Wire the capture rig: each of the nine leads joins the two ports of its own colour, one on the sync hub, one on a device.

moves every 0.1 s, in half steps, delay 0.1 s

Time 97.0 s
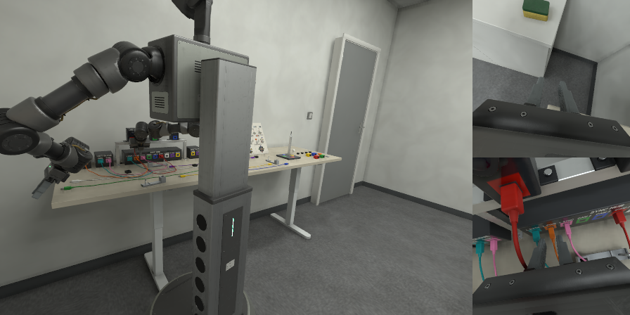C513 R346587599464577552582500557021e443535575 L313596448451578460436500577029e343528406

R496514509
R489530517
R486536521500498500500
R486534519
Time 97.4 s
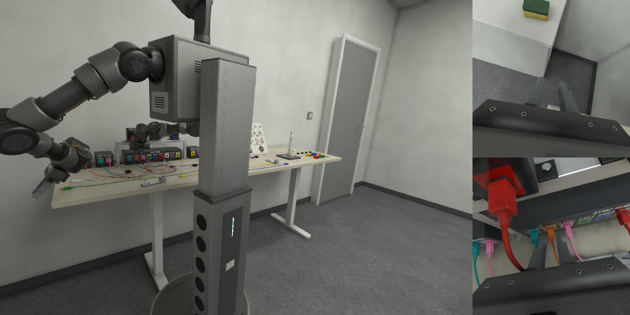C513 R345592602464577552582500557021e441534573 L313596448451578460436500577029e343528406

R489528517
R492520512
hold
hold
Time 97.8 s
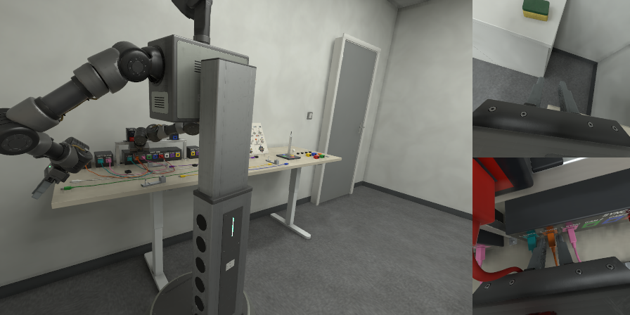C513 R343596604464577552582500557021e437532571 L313596448451578460436500577029e343528406

hold
R500502502500500500479
hold
hold
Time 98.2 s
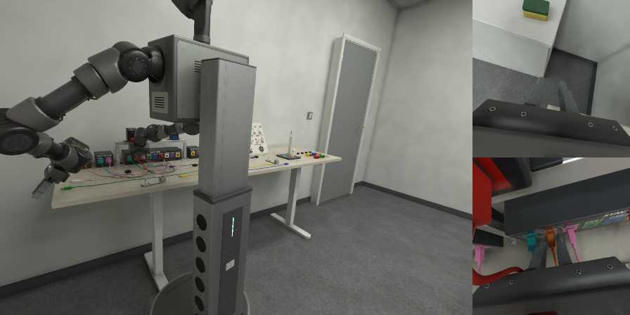C513 R343596604464577552582500557012e437532571 L313596448451578460436500577029e343528406

hold
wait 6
R495500507
R490500512
R487500517
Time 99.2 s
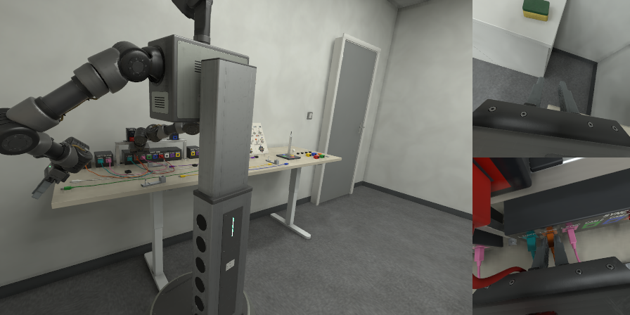C513 R343596604464578552582499557012e436531570 L313596448451578460436499577029e343528406

R484500522500502502500
hold
R486500519
R494500510
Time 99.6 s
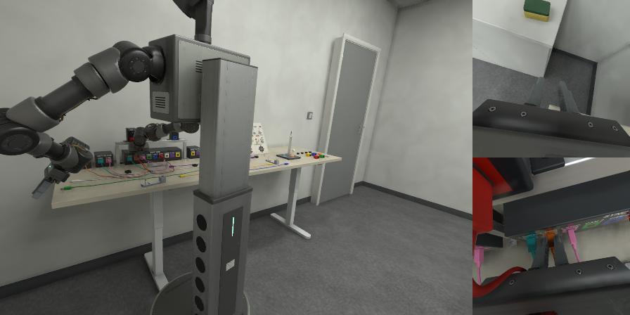C513 R343596604465579551582499557012e435529569 L314596447451578460436499577029e343528406

R502500498
R503500495
hold
hold
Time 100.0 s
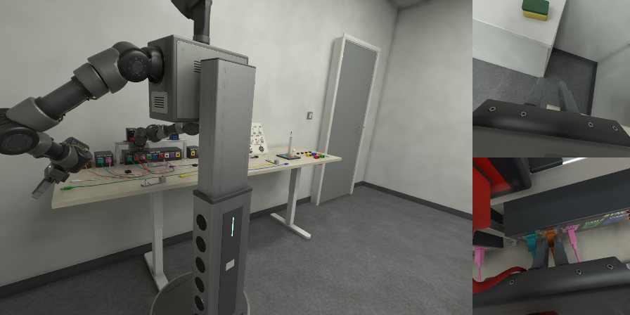C513 R343596604464577552582500557012e437532571 L313596448451578460436500577029e342528406

hold
hold
R501500496500500498514
hold
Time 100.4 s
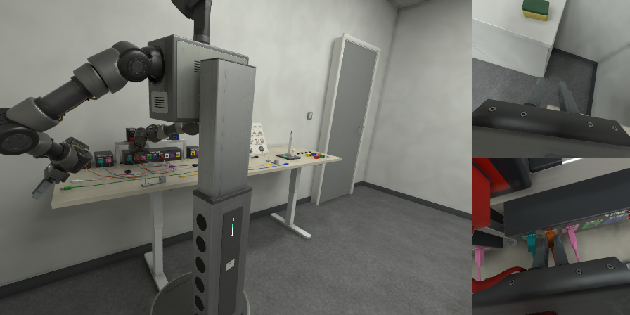C513 R343596604464577552582500557012e437532570 L313596448451578460436500577029e342528406

hold
hold
R502500502
hold
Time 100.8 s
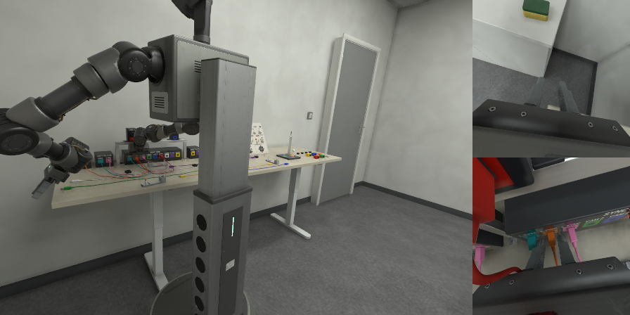C513 R343596604465578552582499557026e437532570 L313596448451578460436500577029e343528406

R507490492e511504514
R515470476e532514524
R535458455498502500500e549532526 L500498498
R555460435496508501500e560542520
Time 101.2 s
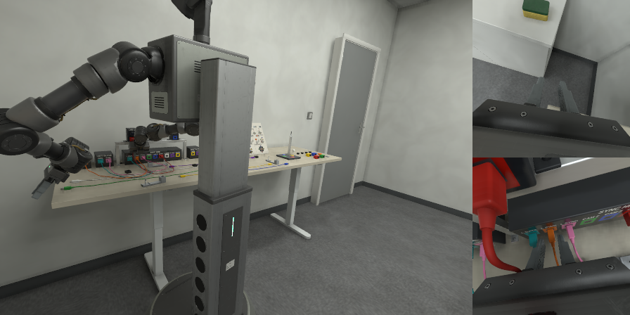C513 R346591599465578552583500556026e442535574 L313596448452578460436500577029e343528406

R573468421496512501500e560544511
R578474415496514501500
R580480415496516501500
R584484418494520501500
